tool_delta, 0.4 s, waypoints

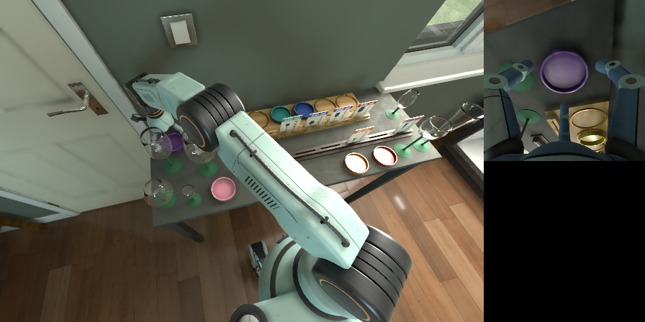R -299 668 461, 0 100 -1, 52 1 85, 105, tips 0 -60 147, 53 31 147, -52 30 147. Base. Head -14 62. Camera 717, 0 88 47, 100 0 0

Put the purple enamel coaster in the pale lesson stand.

R498502527500500500501t500500500i501500500m500500500 B500500500 E501500
